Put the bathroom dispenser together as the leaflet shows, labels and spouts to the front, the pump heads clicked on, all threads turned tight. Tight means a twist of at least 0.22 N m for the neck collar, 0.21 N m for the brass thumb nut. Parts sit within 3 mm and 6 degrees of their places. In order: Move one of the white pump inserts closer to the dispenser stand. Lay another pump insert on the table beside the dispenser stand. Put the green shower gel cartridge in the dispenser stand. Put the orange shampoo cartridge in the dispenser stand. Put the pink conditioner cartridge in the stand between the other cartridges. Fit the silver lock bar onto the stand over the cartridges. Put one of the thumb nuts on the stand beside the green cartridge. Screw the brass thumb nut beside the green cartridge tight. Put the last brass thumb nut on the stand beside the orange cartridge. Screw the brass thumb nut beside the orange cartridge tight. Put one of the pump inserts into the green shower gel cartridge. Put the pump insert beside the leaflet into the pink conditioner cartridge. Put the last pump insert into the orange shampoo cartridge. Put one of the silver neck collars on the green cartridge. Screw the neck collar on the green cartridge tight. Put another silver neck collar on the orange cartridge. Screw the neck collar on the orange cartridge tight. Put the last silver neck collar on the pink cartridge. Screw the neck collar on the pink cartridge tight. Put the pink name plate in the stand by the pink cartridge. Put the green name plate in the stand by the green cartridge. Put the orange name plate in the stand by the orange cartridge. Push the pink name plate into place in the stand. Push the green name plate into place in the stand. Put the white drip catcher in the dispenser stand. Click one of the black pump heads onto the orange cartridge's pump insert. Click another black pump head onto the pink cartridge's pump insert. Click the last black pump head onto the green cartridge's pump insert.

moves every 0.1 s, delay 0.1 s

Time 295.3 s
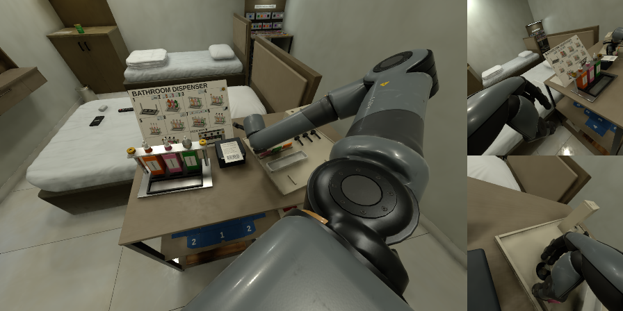C548 R532636383499600499566501575048t516515624i526579624m506579625r487540566e580535328 L343568286534594506485511402012t517474624i525433625m506456575r487460566e379549199 E462548

hold
Rm500495500
Ri500496500m500494500
Rt501505500i500496500m500494500
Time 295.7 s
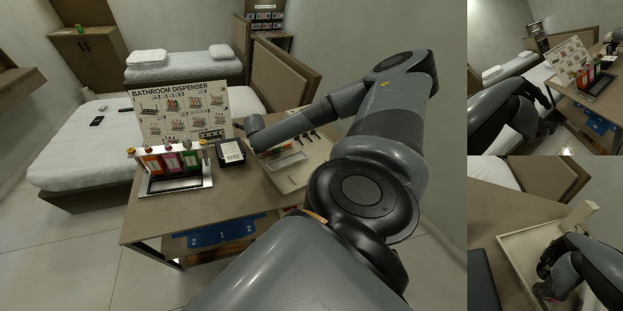C548 R532636383499600499566501575042t516516624i526574624m506574625r487540566e581535328 L343568286534594506485511402012t517474624i525433625m506456575r487460566e379549199 E462548

Ri500496500m500494500
Rt501506500i500496500m500494500
Ri500496500m500494500
Rt501506500i500496500m500494500
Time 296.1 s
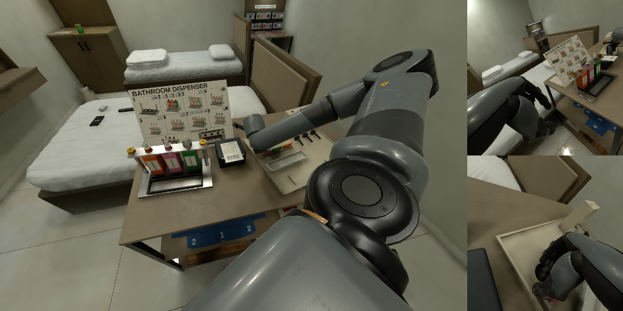C548 R532636383499600499566501575035t516517624i526570624m506567625r487540566e581535328 L343568286534594506485511402012t517474624i525433625m506456575r487460566e379549199 E462548

Rt501507499i500496500m500494499
Rt501508499i500496500m500494499
Rt501503499i500496500m500499499
Rt501503500i500496500
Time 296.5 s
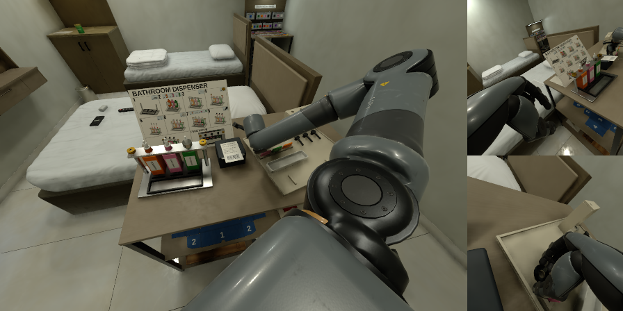C548 R532636383499600499566501575029t516517624i525565625m506561625r487540566e581535328 L343568286534594506485511402012t517474624i525433625m506456575r487460566e379549199 E462548

Ri500495500
Rt501510499i500498499m500496499
Rt502521496i500494497m500492497r500500497
Rt503530492i499490496m500488495
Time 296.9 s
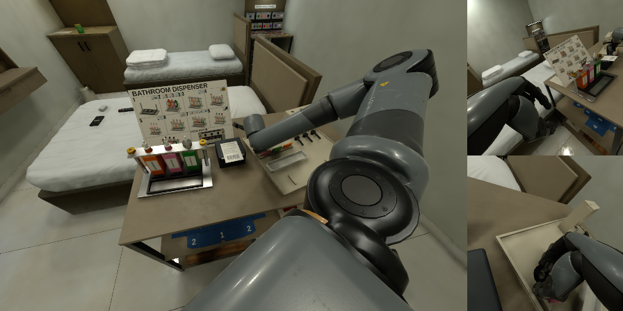C548 R532636383499600499566501575028t516517624i525563625m506561624r487540566e580535328 L343568286534594506485511402012t517474624i525433625m506456575r487460566e379549199 E462548

Rt503530492i499489496r500500497
R500496500i499488496m500488495r500500497
R498486499500499500500t503528493r500500497
R489476497501494500500t503527493
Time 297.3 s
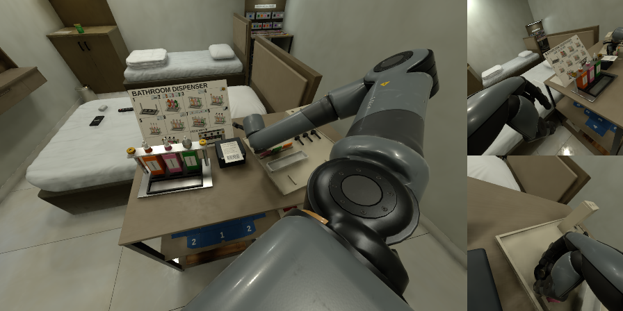C548 R532635383500600499566501575025t516520623i525563624m506561624r487541562e580535327 L343568286534594505485511402012t517474624i525433625m506456575r487460566e379549199 E462548

R477471492501487500500m500487494r500500497
R467467490500482499500
R460464489500479499500
R457463488500478500500r500501498
